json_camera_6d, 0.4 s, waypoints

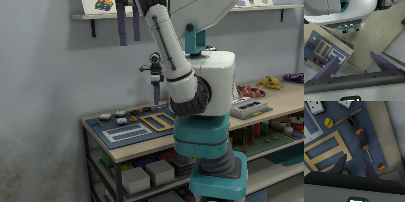R 32 -1 1766, 4 95 31, 14 -31 94, 59. L -77 -224 1082, 3 95 31, -30 30 -90, 128. Base. Camera 634, -4 -95 -31
{"right": {"position": [0.032, -0.001, 1.766], "rotation": [-0.990, -0.001, 0.143, 0.137, -0.308, 0.942], "gripper": 0.059}, "left": {"position": [-0.077, -0.224, 1.082], "rotation": [0.954, 0.062, -0.294, -0.298, 0.304, -0.905], "gripper": 0.128}, "base": [0.000, 0.000, 0.000]}

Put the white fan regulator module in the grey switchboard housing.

{"right": {"position": [-0.115, 0.011, 1.748], "rotation": [-0.940, -0.072, 0.333, 0.339, -0.299, 0.892], "gripper": 0.059}, "left": {"position": [-0.077, -0.224, 1.081], "rotation": [0.954, 0.060, -0.294, -0.298, 0.305, -0.905], "gripper": 0.128}, "base": [0.000, 0.000, 0.000]}
